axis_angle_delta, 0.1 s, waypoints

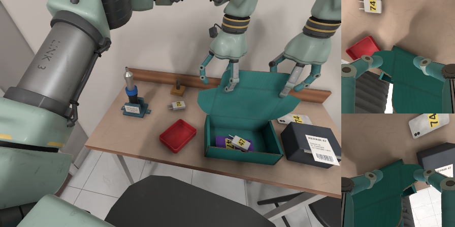R 581 -144 1016, -2 -2 -100, -67 -74 2, 59, tips 0 -37 146, 33 19 146, -33 19 146. L 539 40 1016, -2 1 -100, 93 -37 -3, 59, tips 0 38 147, 33 -19 147, -33 -19 146. Base. Camera 102 28 1309, 64 25 -73, 36 -93 0

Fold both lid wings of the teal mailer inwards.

right position: -0.2 0.6 -1.7; rotation: -0.22 -0.98 -0.05 0.1; gripper: 5.9; thumb: 0.0 -0.1 0.0; index: -0.1 0.0 0.0; middle: 0.0 0.0 0.0
left position: -0.1 -0.4 -1.6; gripper: 6.0; thumb: 0.0 0.0 0.0; index: 0.0 0.0 0.0; middle: 0.0 0.0 0.0
base: 0.0 0.0 0.0
